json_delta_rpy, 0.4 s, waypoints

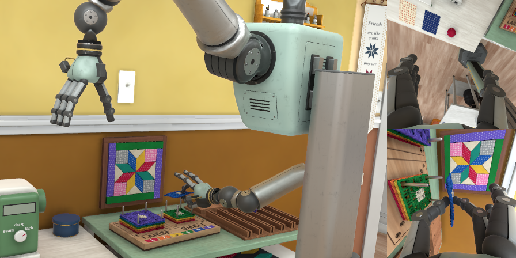R 537 -194 134, 97 -13 -21, 21 3 98, 1, tips 0 -11 144, 23 79 145, 0 7 146, -23 80 145. L 341 445 484, 0 0 -100, 0 -100 0, 126, tips 0 76 145, 23 -74 147, 0 -74 147, -23 -74 147. Base. Camera -561 1167 635, 61 -78 -14, -77 -63 8

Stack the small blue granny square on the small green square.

{"right": {"position": {"x": 0.3, "y": 1.5, "z": -13.4}, "rotation": {"roll": 2.6, "pitch": -4.0, "yaw": -4.2}, "grip": 0.00, "thumb": {"thumb_x": 0.0, "thumb_y": 10.8, "thumb_z": -4.5}, "index": {"index_x": 0.0, "index_y": 0.2, "index_z": 0.0}, "middle": {"middle_x": 0.0, "middle_y": -16.5, "middle_z": -8.1}, "ring": {"ring_x": 0.0, "ring_y": 0.5, "ring_z": -0.3}}, "left": {"position": {"x": -0.2, "y": 0.3, "z": -0.1}}, "base": {"forward": 0.0, "left": -0.1, "turn_left": 0.0}}
